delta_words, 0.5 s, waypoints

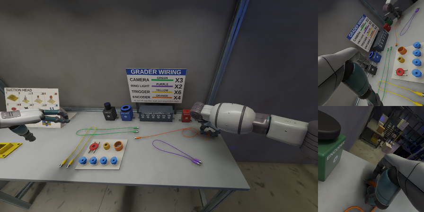R 356 611 507, 2 100 1, 98 -1 -20, 13, tips 24 34 133, 26 81 135, 9 54 93. L -521 377 351, -5 92 38, -74 23 -64, 119, tips 21 14 152, 30 -130 154, 6 -130 154. Base. Camera 1493, 0 57 82, 100 0 0

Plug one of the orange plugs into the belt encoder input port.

R right 0 tipaway 0 close 10t501506500i502490500m500500500 L near 1t500500500i500500500m500500500 B499500500
